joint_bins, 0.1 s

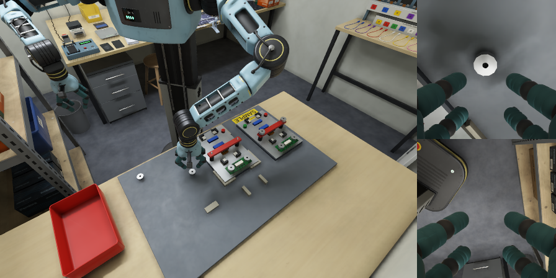R joints 64 72 -89 131 71 -82 113, 324 -257 192, -7 -5 -100, 61 -79 0, 31, tips 19 -23 131, 19 24 131, -19 24 131, -19 -23 131. L joints 56 54 -94 100 -113 65 -18, 383 232 63, -8 -3 -100, 35 -94 0, 35, tips 18 25 131, 19 -26 131, -19 -26 131, -19 25 131. Torso joints 867. Base. Camera 810 428 716, -64 -19 -75, -27 96 -1

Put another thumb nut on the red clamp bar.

128 128 128 128 128 128 128 71 128 128 128 128 128 128 128 128 128 128 128 128 126 125 127 123 127 125 127 80 128 128 128 128 128 128 128 128 128 128 128 128 128 128 128 128
